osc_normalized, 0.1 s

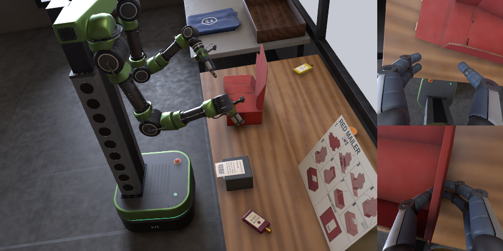R 560 -144 42, 38 19 -90, 28 -96 -8, 5, tips 0 -10 144, 12 16 144, -12 10 146. L 452 192 107, 38 -6 -92, 16 -98 12, 72, tips 0 45 145, 12 -44 147, -12 -45 147. Base. Camera 518 -1466 1235, -11 74 -67, 99 2 -15

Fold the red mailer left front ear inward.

[0.000, 0.000, 0.000, 0.000, 0.000, 0.000, 1.00, 0.000, -0.040, 0.015, 0.000, 0.017, 0.005, 0.000, 0.045, 0.023, 0.000, 0.000, 0.000, 0.000, 0.000, 0.000, -0.16, 0.000, 0.000, 0.000, 0.000, 0.000, 0.000, 0.000, 0.000, 0.000, 0.000, 0.000, 0.000]
